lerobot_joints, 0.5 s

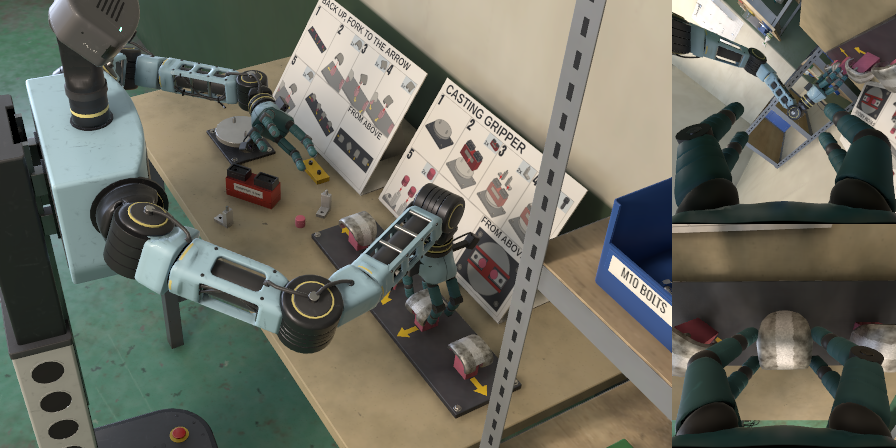R joints 70 45 -66 79 -106 94 -67, 559 -279 954, 3 1 -100, 13 -99 0, 52, tips 19 -33 130, 19 35 131, -19 37 131, -19 -35 131. L joints 30 62 -43 115 -27 49 42, 411 66 1091, 0 -100 0, 76 0 -65, 83, tips 19 50 131, 19 -50 131, -19 -50 131, -19 49 131. Torso joints 722. Base. Camera -48 -1275 2116, 30 70 -65, 93 -37 3
{"right_j1.pos": 70.4, "right_j2.pos": 44.8, "right_j3.pos": -66.5, "right_j4.pos": 79.0, "right_j5.pos": -106.0, "right_j6.pos": 94.4, "right_j7.pos": -67.3, "right_grip.pos": 47, "right_thumb_x.pos": 18.5, "right_thumb_y.pos": -33.4, "right_thumb_z.pos": 130.4, "right_index_x.pos": 18.6, "right_index_y.pos": 35.3, "right_index_z.pos": 130.8, "right_middle_x.pos": -18.6, "right_middle_y.pos": 36.6, "right_middle_z.pos": 130.9, "right_ring_x.pos": -18.6, "right_ring_y.pos": -34.7, "right_ring_z.pos": 131.1, "left_j1.pos": 30.4, "left_j2.pos": 61.8, "left_j3.pos": -43.2, "left_j4.pos": 114.5, "left_j5.pos": -27.1, "left_j6.pos": 48.6, "left_j7.pos": 42.3, "left_grip.pos": 75, "left_thumb_x.pos": 18.5, "left_thumb_y.pos": 49.5, "left_thumb_z.pos": 130.8, "left_index_x.pos": 18.6, "left_index_y.pos": -49.9, "left_index_z.pos": 131.3, "left_middle_x.pos": -18.6, "left_middle_y.pos": -49.8, "left_middle_z.pos": 131.2, "left_ring_x.pos": -18.6, "left_ring_y.pos": 49.5, "left_ring_z.pos": 131.0, "t1.pos": 722.2, "forward.pos": 0.0, "left.pos": 0.0, "turn_left.pos": 0.0}

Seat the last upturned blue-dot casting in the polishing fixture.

{"right_j1.pos": 72.7, "right_j2.pos": 45.5, "right_j3.pos": -65.4, "right_j4.pos": 80.8, "right_j5.pos": -104.6, "right_j6.pos": 97.7, "right_j7.pos": -66.3, "right_grip.pos": 74, "right_thumb_x.pos": 18.5, "right_thumb_y.pos": -49.6, "right_thumb_z.pos": 131.2, "right_index_x.pos": 18.6, "right_index_y.pos": 49.9, "right_index_z.pos": 130.9, "right_middle_x.pos": -18.6, "right_middle_y.pos": 50.3, "right_middle_z.pos": 131.1, "right_ring_x.pos": -18.6, "right_ring_y.pos": -49.6, "right_ring_z.pos": 131.3, "left_j1.pos": 30.3, "left_j2.pos": 61.9, "left_j3.pos": -43.2, "left_j4.pos": 114.6, "left_j5.pos": -27.0, "left_j6.pos": 48.5, "left_j7.pos": 42.2, "left_grip.pos": 75, "left_thumb_x.pos": 18.5, "left_thumb_y.pos": 50.0, "left_thumb_z.pos": 131.6, "left_index_x.pos": 18.6, "left_index_y.pos": -50.2, "left_index_z.pos": 131.2, "left_middle_x.pos": -18.6, "left_middle_y.pos": -50.1, "left_middle_z.pos": 131.2, "left_ring_x.pos": -18.6, "left_ring_y.pos": 49.7, "left_ring_z.pos": 131.1, "t1.pos": 722.4, "forward.pos": 0.0, "left.pos": 0.2, "turn_left.pos": 0.0}
